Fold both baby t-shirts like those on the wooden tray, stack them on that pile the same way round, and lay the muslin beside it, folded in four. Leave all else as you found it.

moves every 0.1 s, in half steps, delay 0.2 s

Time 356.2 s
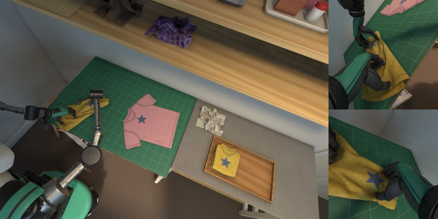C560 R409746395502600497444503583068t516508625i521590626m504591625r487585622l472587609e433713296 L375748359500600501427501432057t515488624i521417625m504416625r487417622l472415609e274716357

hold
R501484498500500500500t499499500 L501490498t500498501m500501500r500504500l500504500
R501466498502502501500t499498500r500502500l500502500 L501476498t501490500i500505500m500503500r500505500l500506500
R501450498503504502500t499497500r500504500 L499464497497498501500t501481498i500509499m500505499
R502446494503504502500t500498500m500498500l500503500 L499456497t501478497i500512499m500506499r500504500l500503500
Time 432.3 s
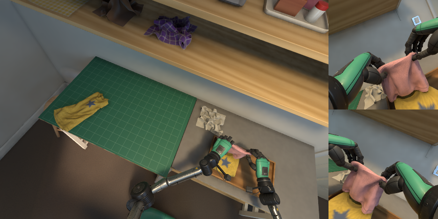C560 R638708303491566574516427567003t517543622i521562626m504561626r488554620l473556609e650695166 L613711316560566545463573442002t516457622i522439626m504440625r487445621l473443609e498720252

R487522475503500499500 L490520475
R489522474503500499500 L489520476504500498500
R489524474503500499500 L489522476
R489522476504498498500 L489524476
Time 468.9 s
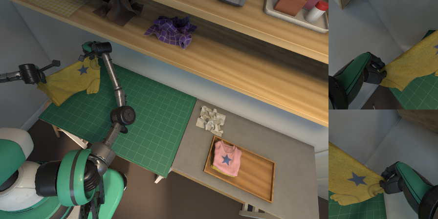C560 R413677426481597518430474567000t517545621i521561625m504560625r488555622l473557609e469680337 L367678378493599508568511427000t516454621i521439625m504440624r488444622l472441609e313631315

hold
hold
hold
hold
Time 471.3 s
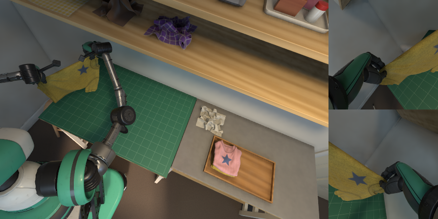C560 R413677426481597518430474567000t517545621i521561625m504560625r488555622l473557609e469680337 L368678378493599508568511427000t516454621i521439625m504440624r488444622l472441609e313631315

hold
hold
hold
hold
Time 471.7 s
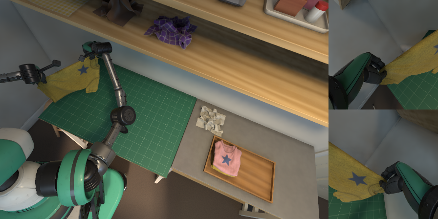C560 R413677426481597518430474567000t517545621i521561625m504560625r488555622l473557609e469680337 L368678378493599508568511427000t516454621i521439625m504440624r488444622l472441609e313631315

hold
hold
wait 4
R502506504 L502508504
R506516509 L505516508e507502504
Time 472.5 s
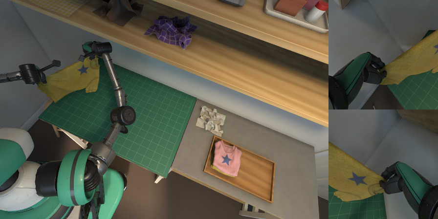C560 R413677426481597518430474567000t517545621i521561625m504560625r488555622l473557609e469680337 L368678378493599508568511427000t516454621i521439625m504440624r488444622l472441609e313631315

R508522510498500499500 L508522510498500499500e508504505
R509522508 L508522510
R507522504498500499500 L507522504498500499500
R507520500 L507520500499500497500
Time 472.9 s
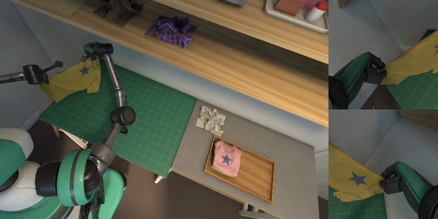C560 R414680427482597517430475567000t517545621i521561625m504560625r488555622l473557609e469681337 L369681380493600507568510427000t516454621i521439625m504440624r488444622l472441609e314632316

R512522493498502499500 L509522494
R515520488 L512522489498500499500
R519520481499500497500 L518520483
R522520476e533512483 L523520479498498499500
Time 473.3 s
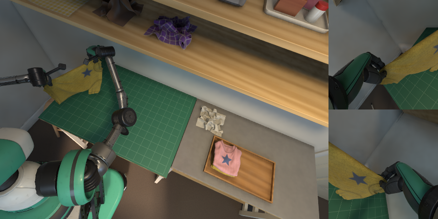C560 R416685427482597517430476568000t517545621i521561625m504560625r488555622l473557609e470683336 L371686380494600507568509427000t516454621i521439625m504440624r488444622l472441609e315634318

R525520476498500499500 L525520476
R525518476498500499500 L525520473497500498500
R526518474497500498500 L525518473
R526516474 L526518474498500496500
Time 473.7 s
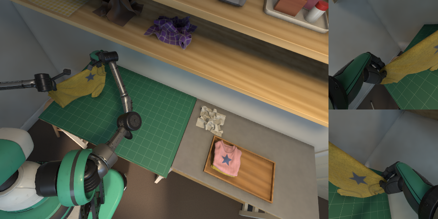C560 R421690422484597516430477568001t517545621i521561625m504560625r488555622l473557609e477686332 L375691375495600505569507428000t516454621i521439625m504440624r488444622l472441609e317635319

R527518472497500498500 L527518472498500496500
R528518471 L527518472495500497500
R527518472497500498500 L527518472495500497500e518502505
R526522474495498497500 L527522472495500497500e517502504
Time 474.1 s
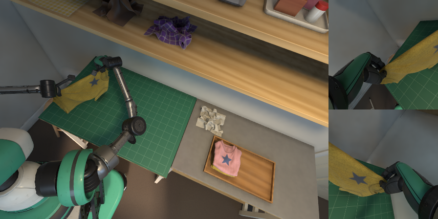C560 R426694417485598515430479568001t517545621i521561625m504560625r488555622l473557609e483690328 L381695370497600503569504427000t516454621i521439625m504440624r488444622l472441609e320636321

R526526474495498497500 L526524474496500495500
R528526475496500495500 L525528476496500495500
R525528476496500495500 L525528476496500495500
R524528475496500495500 L524530475495500497500
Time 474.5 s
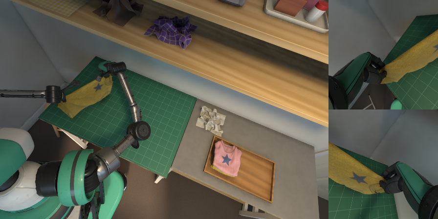C560 R432699411487598512429482568001t517545621i521561625m504560625r488555622l473557609e489692323 L387700364500600500569500427000t516454621i521439625m504440624r488444622l472441609e323637322

R525528476495500497500 L524530475495500497500
R525530476495500497500 L525530476495500497500
R525530476496500495500 L525530476496500495500
R524530478496500495500 L524530478496500495500
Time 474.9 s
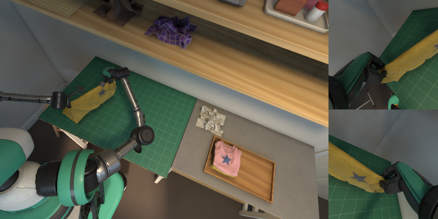C560 R438705406490599509429487569001t517545621i521561625m504560625r488555622l473557609e494694318 L392706359503600497569496427000t516454621i521439625m504440624r488444622l472441609e326640324

R524528478495500497500 L522530476
R522528476495500497500 L521528478497500498500
R521528478496500495500 L521528478495500497500
R521528478 L521528478496500495500e517508504
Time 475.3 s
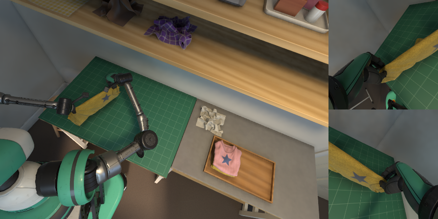C560 R443711401493600506428491569001t517545621i521561625m504560625r488555622l473557609e498695312 L398713354505600494568492427000t516454621i521439625m504440624r488444622l472441609e330644325

R520526480497500498500 L521528478498500496500
R522526481497500498500 L520526480497500498500
R519526481498500496500 L519526481497500498500
R519524481498500496500 L518524483497500498500
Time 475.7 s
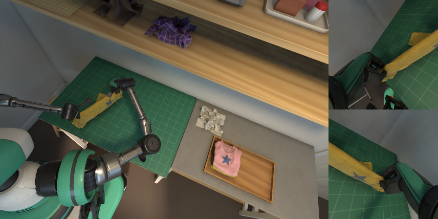C560 R447717396495600504428494569001t517545621i521561625m504560625r488555622l473557609e502694307 L402719349508599492568489428000t516454621i521439625m504440624r488444622l472441609e334646326

R518522483497500498500 L516524482498500496500e512528508
R515520484497498498500 L515522484e505540510
R515520484 L515520484498500499500e508542510
R514520485497500498500 L514520485497500498500e507534507
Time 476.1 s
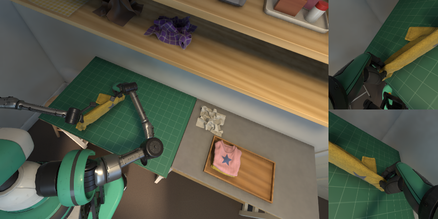C560 R452723393497600502428496569001t517545621i521561625m504560625r488555622l473557609e505694302 L406724346510599490568486428000t516454621i521439625m504440624r488444622l472441609e337650328

R513518487 L513518487e507526504
R513518487498500499500 L512518489e507528504
R512516489499500497500 L512516489498500499500e509528504
R511514490 L509514489e505526503
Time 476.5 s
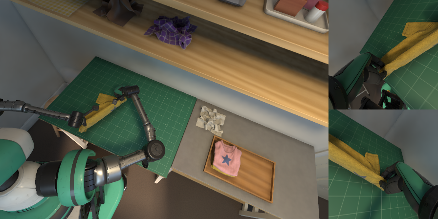C560 R455727390499600501428498569001t517545621i521561625m504560625r488555622l473557609e507693299 L409728343511599488568484428000t516454621i521439625m504440624r488444622l472441609e338658329

R506506494 L504508493e499516502
L502502497
hold
hold
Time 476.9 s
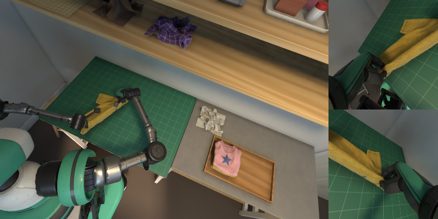C560 R456729388500600501428499569001t517545621i521561625m504560625r488555622l473557609e509691296 L411731341511599487568483428000t516454621i521439625m504440624r488444622l472441609e340663330

hold
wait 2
R496494502498500499500 L495494504
R491488506 L491488506e484508502
R489484510 L487486508
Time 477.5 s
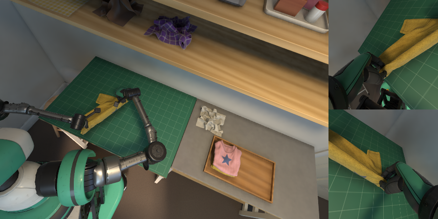C560 R456729388500600500428500569001t517545621i521561625m504560625r488555622l473557609e509691296 L411731341511599487568483428000t516454621i521439625m504440624r488444622l472441609e340663330

R489482510 L487486508
R489482510 L488484511
R488482511 L488484511
R487482513 L485484512
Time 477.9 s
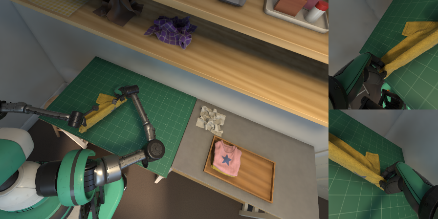C560 R454726390500600500428500569001t517545621i521561625m504560625r488555622l473557609e507693299 L409728343512599488568483428000t516454621i521439625m504440624r488444622l472441609e337663330

R486484515 L484484514
R483484515 L483486515501500498500
R482486517 L483488515
R482488517500500500500 L480488516
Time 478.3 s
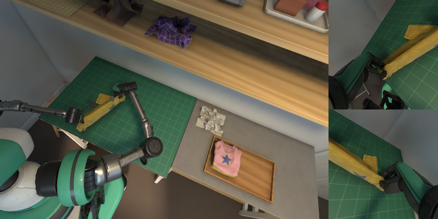C560 R451723393500600500428500569001t517545621i521561625m504560625r488555622l473557609e505694303 L406725346512599488568483428000t516454621i521439625m504440624r488444622l472441609e334662330

R481490519 L479490517
R480494520 L478494519498500499500
R477498521498500499500 L477498521
R476498522 L476502522495500497500
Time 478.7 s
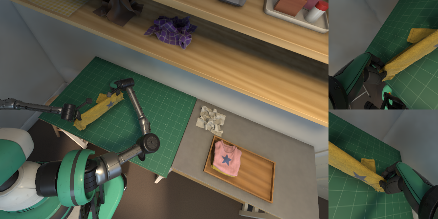C560 R447720397500600499428500569001t517545621i521561625m504560625r488555622l473557609e501695308 L402723350512599488567483428000t516454621i521439625m504440624r488444622l472441609e330661330

R476502522498500496500 L475502524494500494500
R475502524498500496500 L475504524491500492500
R473504523496500495500 L473504523489500491500
R476506522496500495500 L473508523490500489500
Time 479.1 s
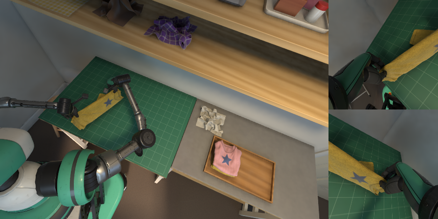C560 R442721401502600498428503569001t517545621i521561625m504560625r488555622l473557609e496696314 L397723355515598484567478429000t516454621i521439625m504440624r488444622l472441609e324661329

R476510522496500495500 L475510524490500489500
R476516522494500494500 L476514522490500489500e471510493
R477520521495500492500 L476518522489500491500
R478520519495500492500 L477520521489500488500
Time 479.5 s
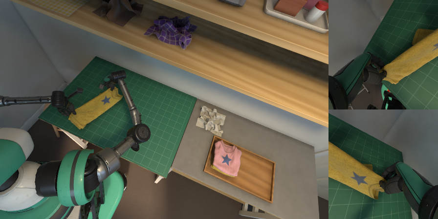C560 R437722406505600494428508569001t517545621i521561625m504560625r488555622l473557609e489697320 L392725359522595477565468431000t516454621i521439625m504440624r488444622l472441609e317664328

R478520519494500494500 L477520521489498488500
R480520520494502494500 L476518522489498488500
R480520520494502494500 L479518522489500488500e480530494
R481520519494502494500 L480518520489500488500
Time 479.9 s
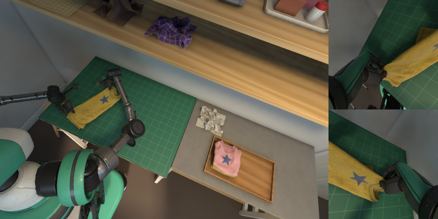C560 R433727410510599489428515568001t517545621i521561625m504560625r488555622l473557609e482696326 L387729364530590469562457434000t516454621i521439625m504440624r488444622l472441609e311668327

R482520517495502492500 L481520519489500488500
R483520515495502492500m500493498 L483518515488500490500
R484522514494502494500 L485520512488500490500
R485522512494502494500r500499500 L488520511490500489500
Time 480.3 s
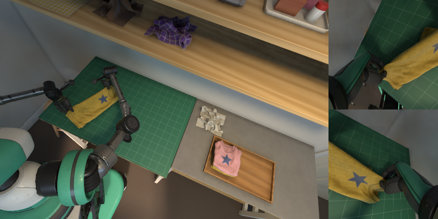C560 R429731414515598485430521569001t517545621i521561625m504560625r488555622l473557609e474696331 L383733368537584461558446439000t516454621i521439625m504440624r488444622l472441609e307673325

R488522511494502494500t501516493i499486495l500499500 L488520511490500489500
R487524508494502494500 L489520510491500492500
R487522508496502495500 L492518509493500493500
R490520508496502495500 L493518507493500493500
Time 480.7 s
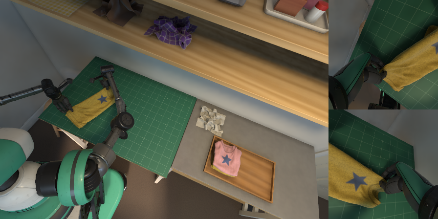C560 R426736416519596480432528568001t517544622i521560625m504559625r488555622l473557609e467694334 L381737370543578454553437443000t516454621i521439625m504440624r488444622l472441609e306677325

R493518507496502495500t501517492i500486495r500499500 L493518507494500494500
R491518506496500495500 L494518506496500495500
R492516505496500495500m500493497 L494516506496500495500
R493514503496502495500 L494516506496500495500
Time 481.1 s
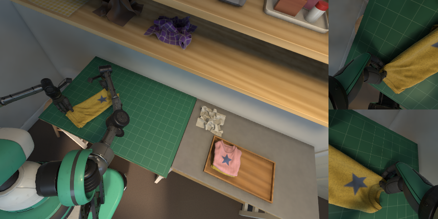C560 R424741418522595476434532568001t517544622i521560625m504559625r488554622l473556609e461693336 L379742371547573450550432447000t516454621i521439625m504440624r488444622l472441609e306680324

R495514504498502496500 L495514504
Rm501493497 L496508502
hold
R500498500500500500500 L500500500
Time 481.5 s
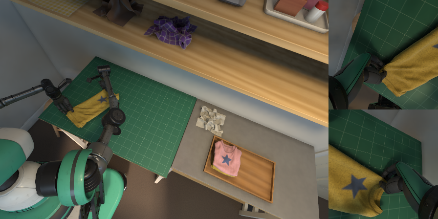C560 R423744419524593474436536568001t517544622i521560625m503559625r488554622l473556609e456692338 L378745372549571449548429448000t516454621i521439625m504440624r488444622l472441609e306683324

hold
hold
hold
hold
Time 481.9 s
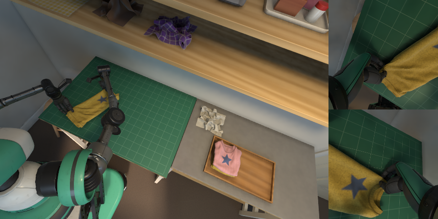C560 R423744419525593474436536568001t517544622i521560625m504559625r488554622l473556609e455692338 L378745373548571449548429448000t516454621i521439625m504440624r488444622l472441609e306683324

Rt500515493i499487495m500494497 Lt501488495r500499500
Rt499505498i499492498m500497499r500503500l499503500 Lt500498499i499507498m500503500r500498500l500498500
R498498499502500501500t498493502i499499500m500501500r500507500l500506500 L498498499t499510503i500501500m500500501r500495500l500496500
R496496502506500506500t498489502i500501500m500502500r500507500l500506500 L496494502t499513504i500499501m500499501r500495500l500495500
R495496504509500508500t498486502i500505500m500505500r500508500l500507500 L495492504t499517503i500495501m500495500r500493500l500493500
R495496504509500508500t499488501i500506500m500506500r500506500l500506500 L497492505t499511501
R496496502509500508500t500494500i500504500m500504500 L495494504502500501500t500506500r500496500
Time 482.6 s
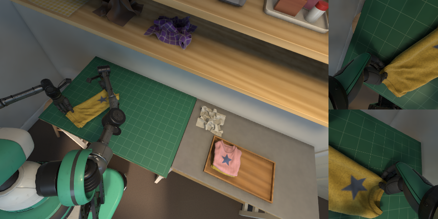C560 R422744419523594475435534568006t516538623i521559625m504560625r488560622l473561609e457693337 L378745373548571449548429448007t515462623i521440625m504440625r488440622l472438609e306683324

R495494504510500511500t500495500i500505500m500505500r500505500l500506500e523506491 L495492504t500504499i500495499m500496500r500495500l500495500
R495496504510500511500i500504500m500504500r500504500 L495494504501500503500t500503500i500496500l500496500
R495494504511500509500t500495500i500506500m500506500r500506500l500506500 L495492504t500505500i500494500m500494500r500494500l500494500
R496496502509502508500 L495494504m500496500r500497500l500497500
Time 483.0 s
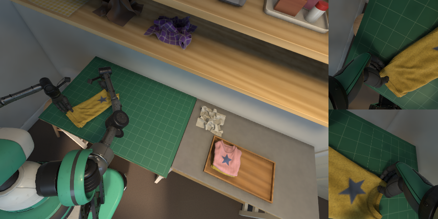C560 R421743420517597482433525570023t515527624i521565625m504566625r488566622l473568609e461695336 L377743374548572449549430448023t515472624i521435626m504434625r488434622l472432609e306682324

R497496505509502508500t500494500i500505500m500505500r500506500l500506500 L494492506502500501500t500506500i500495500m500494500r500494500l500494500
R496494507511500509500i500504500m500504500 L492492505505500503500t500504500m500497500r500497500l500497500
R496490507511502509500t500494500i500506500m500506500r500505500l500506500 L487486506511502509500t500506500i500494500m500494500r500494500l500494500
R496484507511504509500i500504500m500504500 L486480507515506514500t500504500i500497500m500497500r500497500l500497500
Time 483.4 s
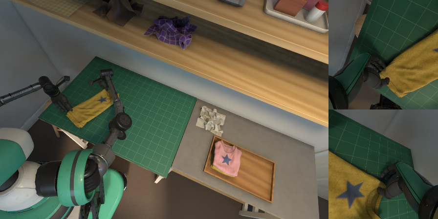C560 R420742422510599489433515572034t515522624i521572625m504572625r488572622l473574609e465697334 L376742375547572450549431447034t515478624i521428626m504428625r488428622l472426609e306681324

R496480507511506512500t500494500i500505500m500505500r500505500l500505500 L485474509518508516500t500506500i500494500m500494500r500494500l500494500
R497476505511508509500 L487472508520512518500t500503500i500497500m500497500r500497500l500497500e494468501
R499472502507510507500t500494500i500506500m500506500r500506500l500505500 L491468506522514517500t500506500i500494500m500494500r500494500l500494500e494466501
R499466497506512506500i500504500m500504500 L495466504523518515500t501503500i500497500m500497500r500497500l500497500e494470498
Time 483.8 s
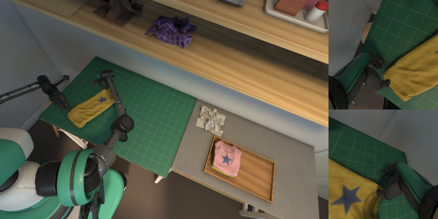C560 R419739424503600497434504575046t515516624i521578625m504578625r487578622l473581609e468699332 L372738377539581456553441439046t515483624i521423626m504423625r488422622l472420609e305677324

R502464494503514507500t500495500i500505500m500505500r500505500l500505500 L495466504525520514500t501506500i500495500m500495500r500494500l500495500e491474496
R500464488499514504500 L497466505522522510500t500503500r500497500e491476496
R500466486498514503500t501497500i500503500m500503500r500503500l500502500 L499470504521522509500t500504500i500496500m500496500r500496500l501497500
R500464486499512504500t501497500i500503500m500503500r500503500l500501500 L501472503517520506500t500503500i500497500m500497500r500497500
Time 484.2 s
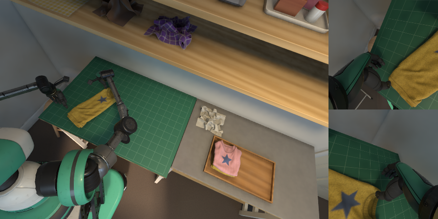C560 R418733424498600501440498580058t514510624i521583625m504583625r487584622l473587610e472699330 L370732379524591467550459424056t515489624i521418626m504418625r488417622l472414609e303671323

R501470484498512506500 L502478501515518503500t500503500l500498500
R503478488498508503500l500501500 L502482501511514502500
L500490500504508501500
L500498500
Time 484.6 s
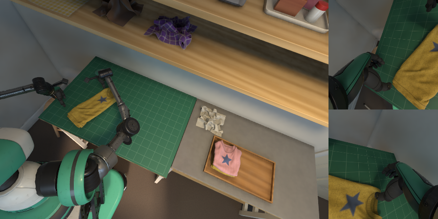C560 R418726420494600500448497586065t515507624i521587625m504587625r487588622l473589609e475699329 L370726380516596476539472413065t515493624i521413626m504413625r488413622l473411609e300667322

R500500500
hold
R501498498500502500500
B500501500
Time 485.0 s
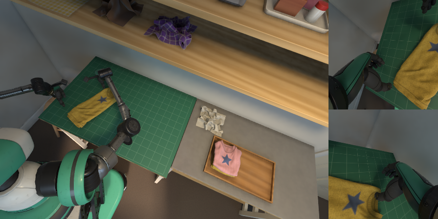C560 R419725420494600500449497586066t515506624i521587625m504587625r487588622l473590609e476699328 L370725380515596478536474411066t515494624i521413626m504413625r488412622l472411609e300667322

R500500500500500500500 B500505494
B499512482
B497521468
B496530457
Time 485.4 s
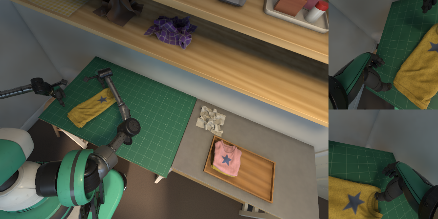C560 R419725419494600500451497587066t515506624i521587625m504587625r487588622l473590609e475699328 L370725380515596477536474410066t515494624i521413626m504413625r488412622l472411609e299667322

B496537446
B496543437
B496548429
B496551425
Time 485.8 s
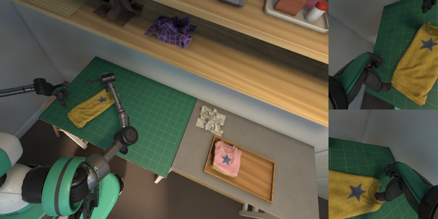C560 R428724412494600501461497592066t515506624i521587625m504587625r487588622l473590609e472699315 L374725379512596476525474407066t515494624i521413626m504413625r488412622l472411609e297667330

B496553422
B496553422
B496551424
R500500500 B496548430
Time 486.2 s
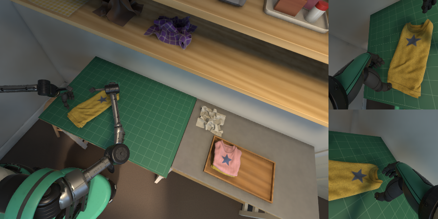C560 R440725398494600502482497598066t515506624i521587625m504587625r487588622l473590609e463699293 L381725377506596474504474404066t515494624i521413626m504413625r488412622l472411609e296667345

B496543437
B497537446
B497529457
B498521469
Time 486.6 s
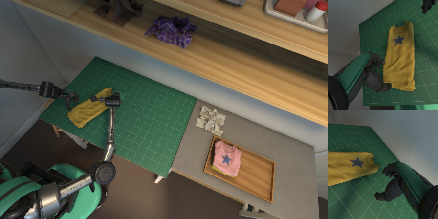C560 R449724381495600503503497600066t515506624i521587625m504587625r487588622l473590609e451699274 L387725373501596473484473405066t515494624i521413626m504413625r488412622l472411609e297667360

B498512483
hold
hold
hold
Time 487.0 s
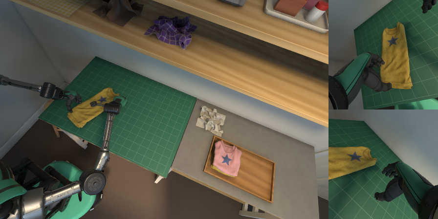C560 R452724373495600504512497599066t515506624i521587625m504587625r487588622l473590609e443699266 L390725371498596473475473407066t515494624i521413626m504413625r488412622l472411609e299667367

hold
hold
R491498503 L493498515501504498500
R482500505 L487498527504506498500
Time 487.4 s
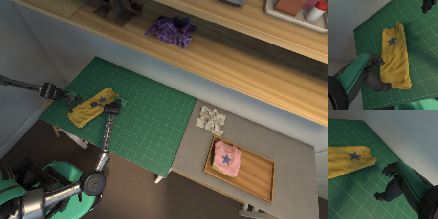C560 R453725373495600504512497599066t515506624i521587625m504587625r487588622l473590609e443699266 L390725371498596473475473407066t515494624i521413626m504413625r488412622l472411609e299667367

R476500508501502503500 L483500537505508496500
R474500511t500501500i500499500m500499500r500499500 L484502540506510494500
R472500513501504503500 L483500544506512494500
R471500512501504503500 L485500545506512494500t500499500i500499500r500501500l500500499
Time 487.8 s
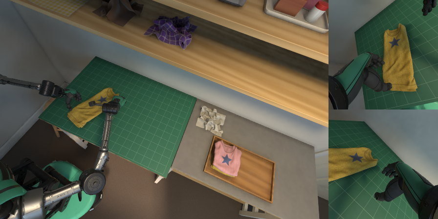C560 R450725374494600504513497599066t515506624i521587625m504587625r487588622l473590609e442699267 L388725376499597475471476407066t515494624i521413626m504413625r488412622l472411609e295667367

R469502511501504503500 L487500546505512492500i500500499
R468502513502506504500l500499500 L489500546505514492500i500499500
R465502513502506504500 L491502544507516493500i500501500l499498499
R465502513502506504500 L494502542508516491500l499498499
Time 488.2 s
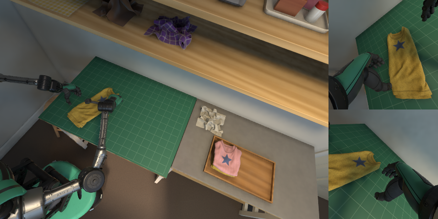C560 R444725377492600504515497599065t515507624i521587625m504587625r487587622l473590609e441700269 L385726385501598479462481409065t515493624i521413625m504413625r488413622l473413610e289669368

R466502512502508504500 L497502538507516490500l500498499e481502500
R466504512502510504500t500501500i500499500m500499500r500499500 L499502535507518490500i500499500l499497499
R469504511502510504500 L501504532507518490500i500501500m500501500l499495499
R469506511502508504500t500502500 L503506525505518489500t500499500i500501500m501500500r500501500l499496499
